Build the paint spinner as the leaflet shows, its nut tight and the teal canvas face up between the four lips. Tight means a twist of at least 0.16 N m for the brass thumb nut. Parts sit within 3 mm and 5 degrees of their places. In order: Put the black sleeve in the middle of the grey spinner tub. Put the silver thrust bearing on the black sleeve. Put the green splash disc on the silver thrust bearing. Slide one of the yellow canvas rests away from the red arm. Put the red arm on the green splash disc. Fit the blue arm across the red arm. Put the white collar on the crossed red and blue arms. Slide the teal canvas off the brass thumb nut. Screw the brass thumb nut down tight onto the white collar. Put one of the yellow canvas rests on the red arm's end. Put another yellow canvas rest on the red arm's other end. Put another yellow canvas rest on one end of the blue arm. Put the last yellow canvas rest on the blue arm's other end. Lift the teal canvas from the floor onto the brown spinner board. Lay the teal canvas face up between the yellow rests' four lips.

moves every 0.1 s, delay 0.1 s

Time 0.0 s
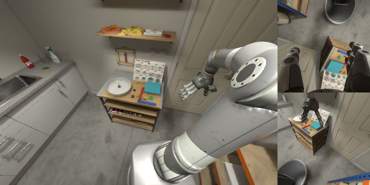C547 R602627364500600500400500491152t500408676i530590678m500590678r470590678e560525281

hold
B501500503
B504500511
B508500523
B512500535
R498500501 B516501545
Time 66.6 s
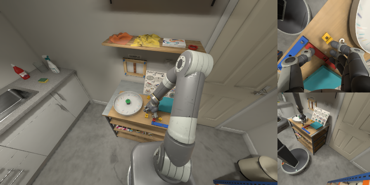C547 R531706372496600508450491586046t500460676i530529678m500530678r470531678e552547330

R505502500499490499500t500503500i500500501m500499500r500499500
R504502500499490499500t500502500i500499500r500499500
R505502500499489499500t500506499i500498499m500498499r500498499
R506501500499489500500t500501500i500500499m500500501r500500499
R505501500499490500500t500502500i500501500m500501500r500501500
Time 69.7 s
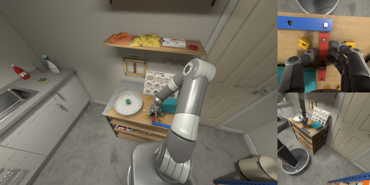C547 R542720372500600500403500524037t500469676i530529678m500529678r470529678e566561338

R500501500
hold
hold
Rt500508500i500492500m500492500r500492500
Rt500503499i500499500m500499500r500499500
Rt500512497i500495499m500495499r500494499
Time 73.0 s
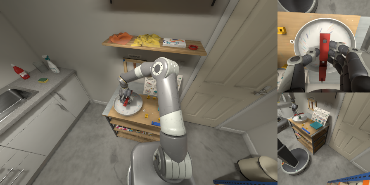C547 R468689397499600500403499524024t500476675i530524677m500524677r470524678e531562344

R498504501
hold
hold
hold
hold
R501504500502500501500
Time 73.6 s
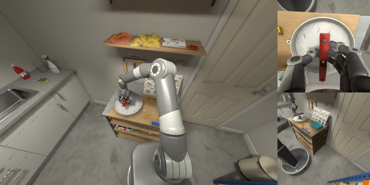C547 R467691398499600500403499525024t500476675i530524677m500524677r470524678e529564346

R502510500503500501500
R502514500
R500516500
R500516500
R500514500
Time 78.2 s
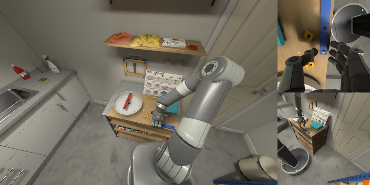C547 R542710351499600500477500403037t500468676i530529678m500529678r470529678e576551324

hold
hold
R500500501500500500500
hold
hold
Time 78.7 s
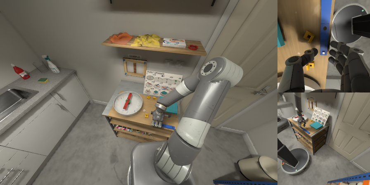C547 R543710351500600500476500403037t500468676i530529678m500529678r470529678e576552325

hold
R500505499
R500511499
R499517499
R500521500
R500517500
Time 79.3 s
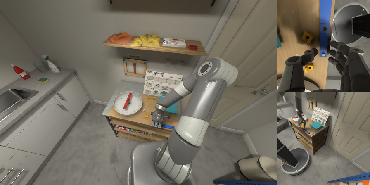C547 R543715351500600500476500403037t500468676i530529678m500529678r470529678e575555329

R500511500
hold
hold
hold
Rt500509500i500492500m500492500r500495500
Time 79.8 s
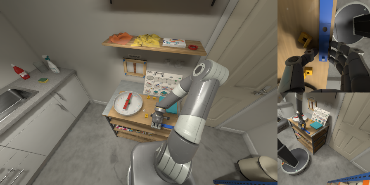C547 R543720351500600500476500403037t500469676i530529678m500529678r470529678e575559333

Rt500505500i500490500m500490500
R499502499t500506500i500495500m500495500r500495500
Ri500501500m500501500r500495500
Rt500502499r500495500
Rt500505498i500497499m500497499r500499499
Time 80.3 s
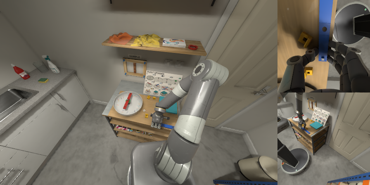C547 R543720351500600501476501403028t500472677i530523678m500523678r470523678e574559333

Rt500513496i500492498m500492498r500495498
Rt500521493i500489497m500488497r500492497
Rt500523492i500489497m500489497r500490497
hold
hold
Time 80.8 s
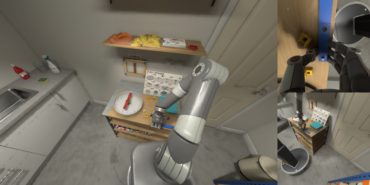C547 R543720351500600501476501403024t500474676i530522678m500521678r470522678e574559333

R500494499
R500486499
R499475500
R496469501t500520492i500488496m500488496
R487474509
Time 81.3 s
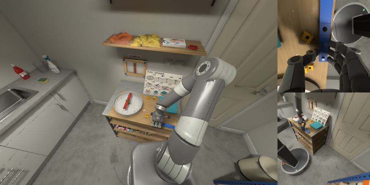C547 R542712351499600501476500403024t500475676i530522678m500522678r470522678e574554328

R477483517
R467489524e492505511
R461490528e489509516
R459490529e485509517
R458489529e482510518
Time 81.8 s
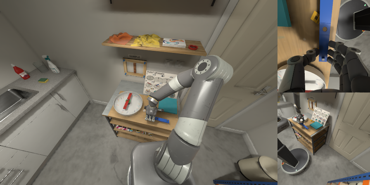C547 R526704363499600500476500403024t500474676i530522678m500522678r470522678e571552328

R458489530
R459489530
R459490529
R459490529
R459489530
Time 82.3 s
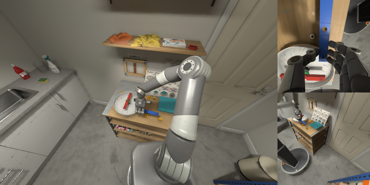C547 R503698379499600500476500403024t500475676i530522678m500522678r470522678e561558338

R459489530500500500500
R459489529
R459489529
R459489529
R459489530e471520514
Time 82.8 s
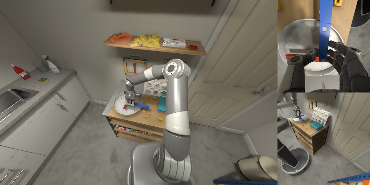C547 R480693395499600499476499403024t500475676i530522678m500522678r470522678e547566347

R459490530500500500500
R459490529
R461492528
R465497525
R477504517
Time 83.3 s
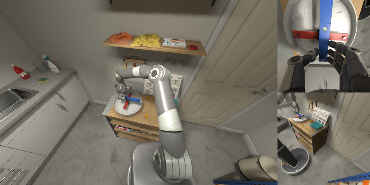C547 R458688411499600498476498403024t500475676i530522678m500522678r470522678e529577354

R489509509
R497507503
hold
hold
hold
